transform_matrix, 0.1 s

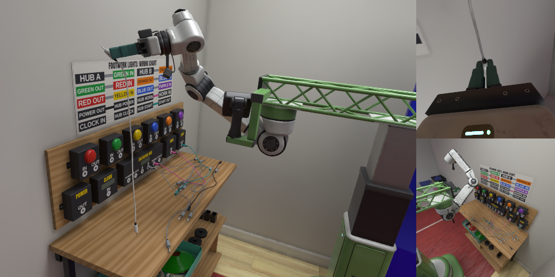R 754 436 701, 74 62 -26, -64 77 0, 11. Base. Camera 210 1095 753, 32 -89 -33, -92 -37 9
matrix: -0.200 -0.637 0.744 0.754 -0.164 0.771 0.616 0.436 -0.966 0.001 -0.259 0.701; gripper: 0.011
base: 0.000 0.000 0.000

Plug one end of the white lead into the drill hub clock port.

matrix: -0.208 -0.596 0.775 0.761 -0.154 0.803 0.576 0.438 -0.966 0.001 -0.259 0.696; gripper: 0.000
